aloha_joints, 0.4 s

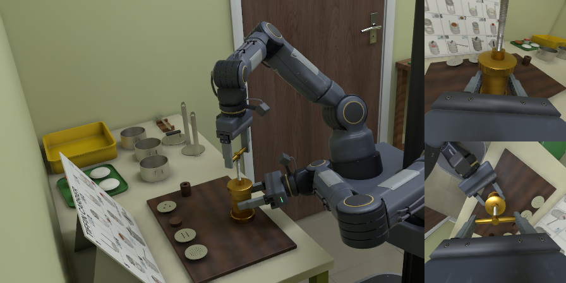R joints 8 38 51 80 -44 91 -80, 484 -96 209, 0 0 -100, 81 58 0, 83. L joints 13 84 56 123 6 -82 101, 482 -96 74, 88 -41 -24, -42 -91 0, 57. Torso joints 457. Base. Camera 933 917 786, -32 -84 -43, -91 40 -10
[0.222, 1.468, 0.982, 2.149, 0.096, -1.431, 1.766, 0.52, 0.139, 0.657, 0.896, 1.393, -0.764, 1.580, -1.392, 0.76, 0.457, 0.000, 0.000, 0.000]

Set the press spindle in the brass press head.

[0.224, 1.469, 0.981, 2.147, 0.101, -1.428, 1.766, 0.41, 0.057, 0.607, 0.734, 1.393, -0.676, 1.526, -0.729, 0.67, 0.457, 0.000, 0.000, 0.000]
